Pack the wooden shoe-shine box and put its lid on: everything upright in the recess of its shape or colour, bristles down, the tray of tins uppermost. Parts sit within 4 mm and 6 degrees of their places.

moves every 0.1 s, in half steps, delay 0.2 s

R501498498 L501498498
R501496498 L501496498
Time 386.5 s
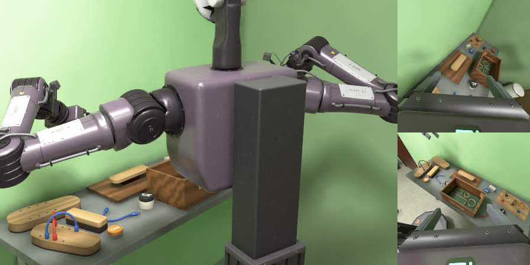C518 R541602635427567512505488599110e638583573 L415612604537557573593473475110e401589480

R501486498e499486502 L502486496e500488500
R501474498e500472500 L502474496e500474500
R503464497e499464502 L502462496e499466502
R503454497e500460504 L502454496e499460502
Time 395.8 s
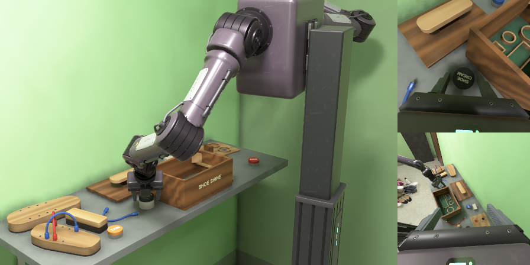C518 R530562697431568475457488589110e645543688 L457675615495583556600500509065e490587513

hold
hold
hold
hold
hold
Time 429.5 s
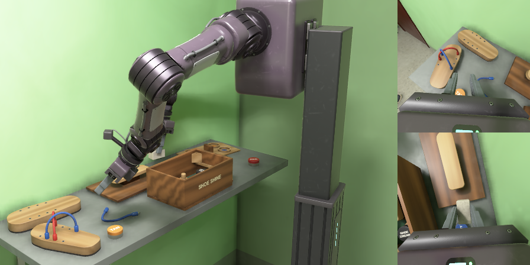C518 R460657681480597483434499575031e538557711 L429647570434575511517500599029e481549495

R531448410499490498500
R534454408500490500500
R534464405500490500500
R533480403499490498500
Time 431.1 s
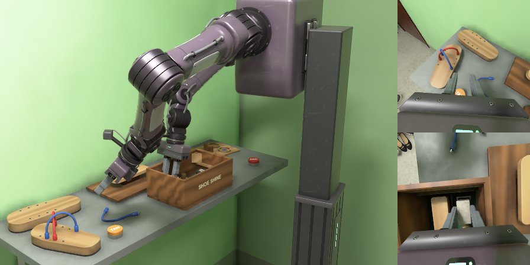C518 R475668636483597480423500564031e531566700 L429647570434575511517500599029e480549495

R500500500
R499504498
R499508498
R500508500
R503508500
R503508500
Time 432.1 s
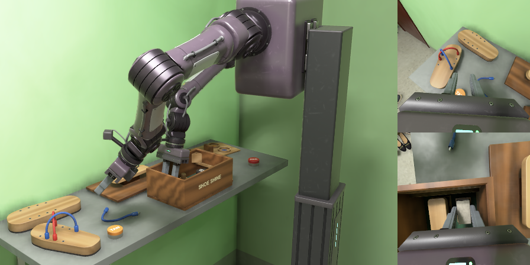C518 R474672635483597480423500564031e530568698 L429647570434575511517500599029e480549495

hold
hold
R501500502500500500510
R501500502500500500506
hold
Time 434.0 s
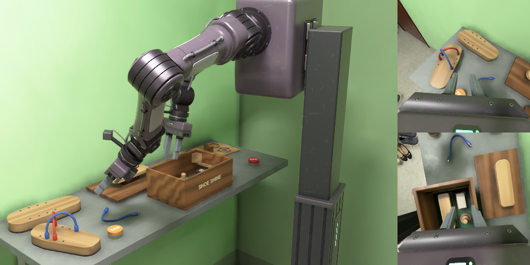C518 R477648643479596480432500573037e536558709 L429647570434575511517500599029e480549495

R524496577496536508503
R527500577496536508500
R527504577496536508500e576488528
R526506578496536508500
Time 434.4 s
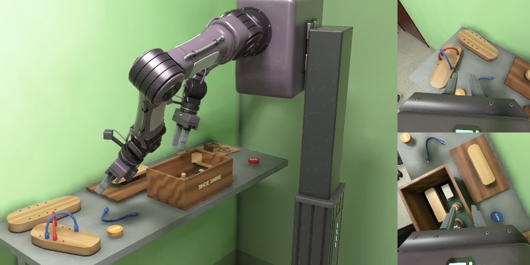C518 R482646660468594485455499589037e553556719 L429647570434575511517500599029e480549495

R526506578497538510500
R528508579499538508500
R528508579499536508500
R527510580500536510500
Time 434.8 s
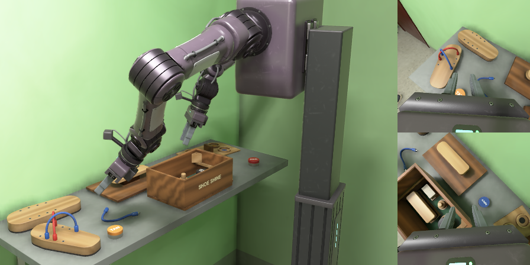C518 R488647677459591493482500598040e570553724 L429647570434575511517500599029e480549495

R528512579502536509500
R528512579502536509500
R528512581502536509500
R530514580502536509500
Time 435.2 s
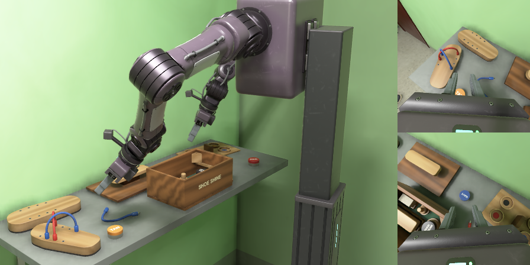C518 R493650695453588505510500599040e584552725 L429647570434575511517500599029e480549495

R528514579503536510500
R530516580504536509500
R530516580503536508500
R530518580505538506500e504500499
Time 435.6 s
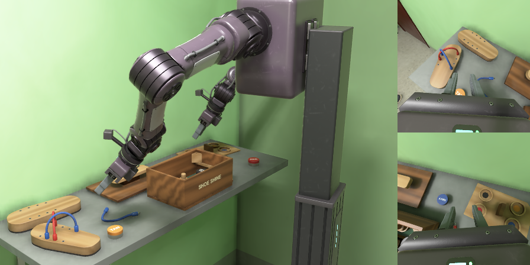C518 R499652711450585518534500594040e593550724 L429647570434575511517500599029e480549495

R530522577506538508500e497504500
R530528577506536508500e494510499
R530534575505534506500e489516498
R525538561506528505500
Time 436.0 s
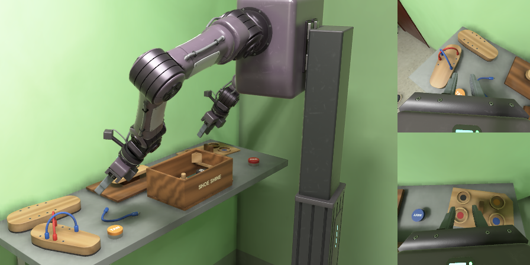C518 R506658731454581537562500578040e595550724 L429647570434575511517500599029e480549495

R519542543505520504500
R510534520501510502500
R504520505
R503508500
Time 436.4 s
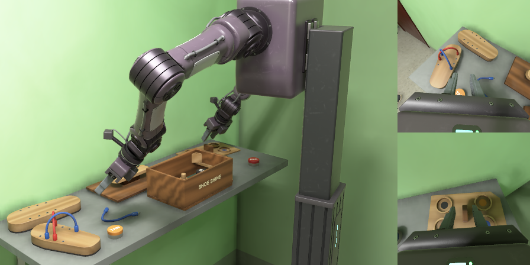C518 R510667743459578548576500565040e592554723 L429647570434575511517500599029e480549495

R503502498
hold
hold
hold
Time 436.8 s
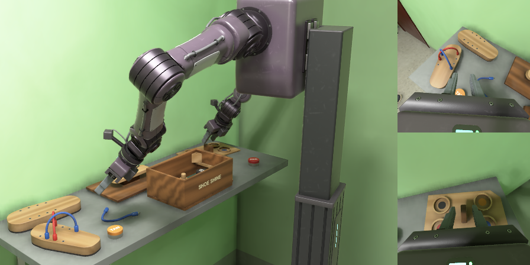C518 R511669744459578548576500565040e591556723 L429647570434575511517500599029e480549495

hold
R499498498
R498498497
hold
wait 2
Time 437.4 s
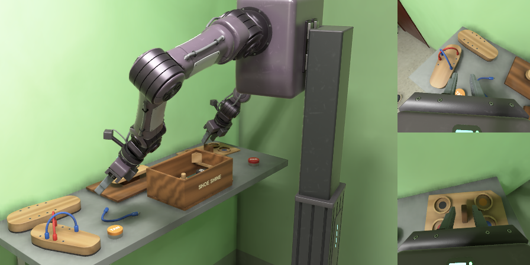C518 R510669744459578548576500565040e590556723 L429647570434575511517500599029e480549495

R502512499501502502500
R502526499
R502532499
R500532497500500500468
R502524499
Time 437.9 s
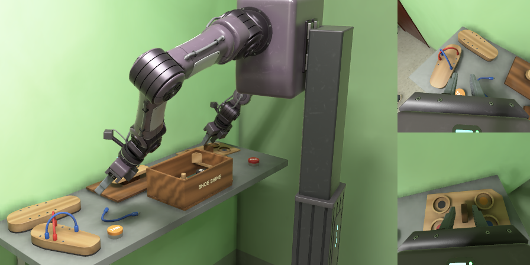C518 R510672743459578548577500564040e589558723 L429647570434575511517500599029e480549495

R502514499
R503506498
hold
hold
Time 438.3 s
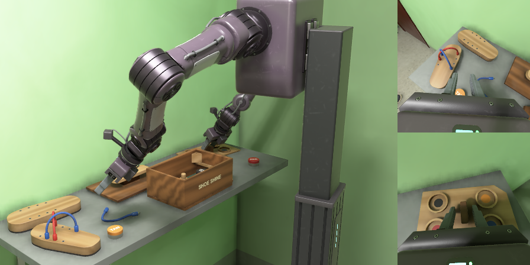C518 R510677744459578548577500564039e586562722 L429647570434575511517500599029e480549495

hold
hold
hold
R500476497
R499452496
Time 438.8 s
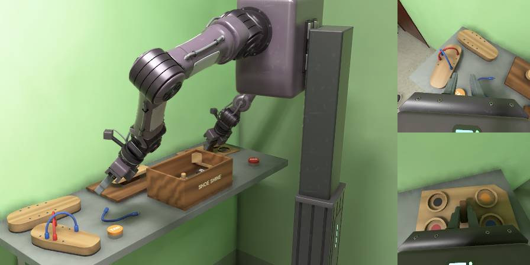C518 R510678743459578548577500564016e586562722 L429647570434575511517500599029e480549495

R498424484500498500500
R496406468
R492408449501498502500
R489418431501496502500
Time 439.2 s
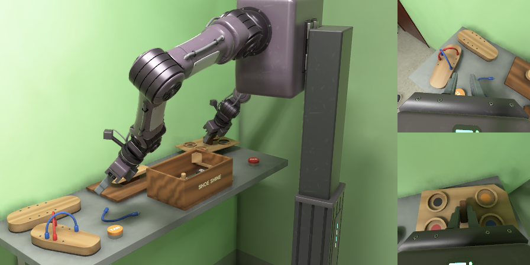C518 R510666741459578548576500565016e591556723 L429647570434575511517500599029e480549495

R486432418500496500500
R484446408500496500500
R482460401500494500500e475508503
R482470399500494500500e464516505
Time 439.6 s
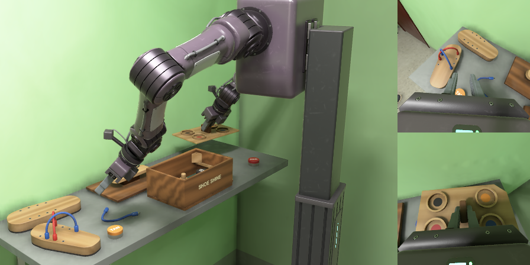C518 R507649725458578547574500567016e597550724 L429647570434575511517500599029e480549495

R483476396500494500500
R485482392500494500500
R482486391
R483490393500496500500
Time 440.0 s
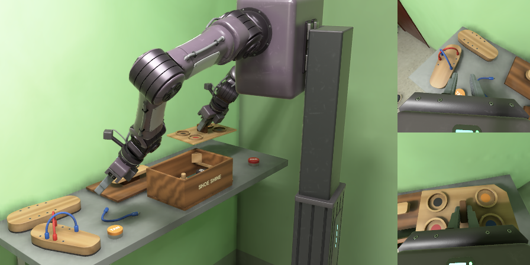C518 R503643702456578545571500570016e590553724 L429647570434575511517500599029e480549495

R483494393500494500500
R483496393500494500500
R485498392500494500500e457570455
R486500394498494501500e447556455
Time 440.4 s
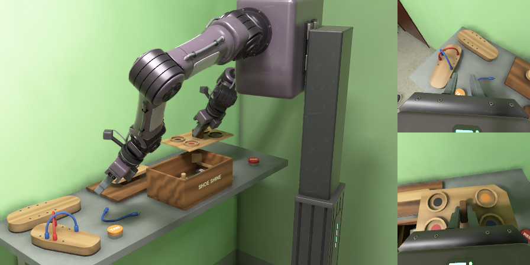C518 R498641678454578544569499573016e580570719 L429647570434575511517500599029e480549495

R483504396500494503500
R483508400500494500500
R488518420500496500500
R494526442498496501500
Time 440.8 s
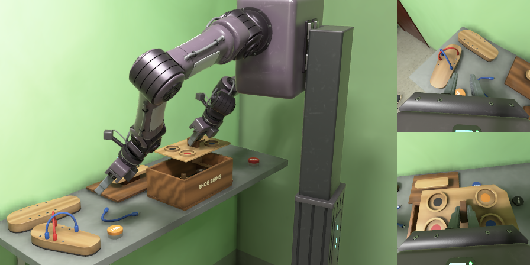C518 R495641657452577542566500575016e568584707 L429647570434575511517500599029e480549495

R499524471
R502518493
hold
R503502500
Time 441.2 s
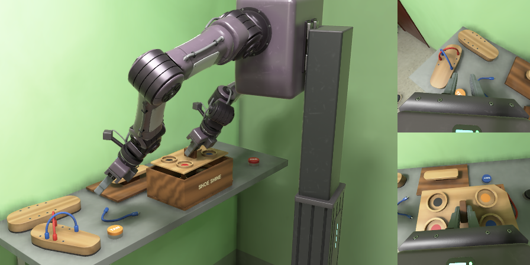C518 R492647644451577540564500577016e558589700 L429647570434575511517500599029e480549495

hold
hold
hold
R503500500499500496500
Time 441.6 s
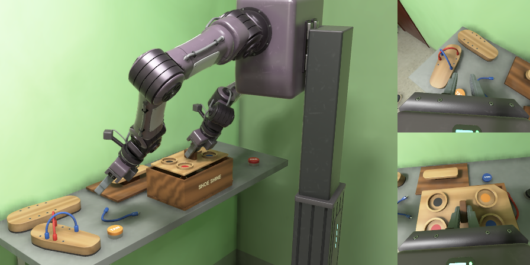C518 R492648644451578540564500577016e558589700 L429647570434575511517500599029e480549495

R504502502500500493500
R505504504500500493500
R504504502498500494500
R501506502
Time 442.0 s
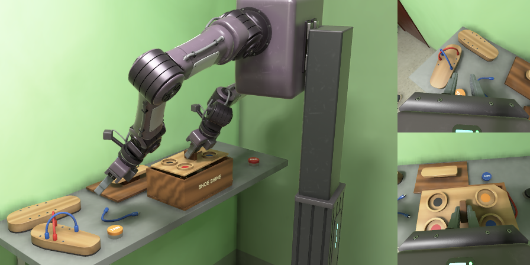C518 R492648644454579540564498577016e560591698 L429647570434575511517500599029e480549495

R500508500
R497506500
R500508500
R502508499
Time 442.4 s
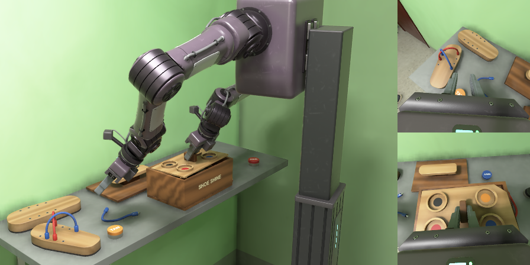C518 R492650644456581539564497577016e561592697 L429647570434575511517500599029e480549495

R502508499501500502500
R502508499501500504500
R503508498
R502508499501500504500
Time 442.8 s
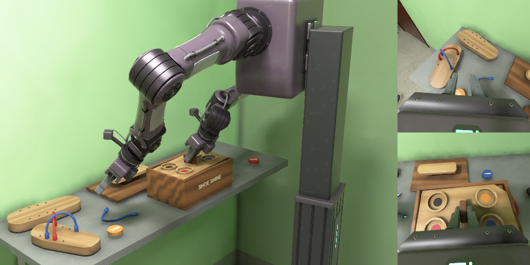C518 R492652644456580540564497577016e560591697 L429647570434575511517500599029e480549495

R504508499501500504500
R503508500499500506500
R504508499
R503508500500500503500
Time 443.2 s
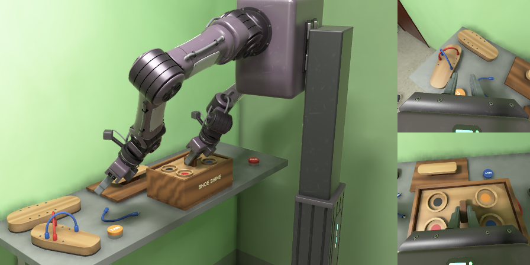C518 R492655644453579540564499577016e555588699 L429647570434575511517500599029e480549495

R503508500
R503508500
R503510500
R503510500
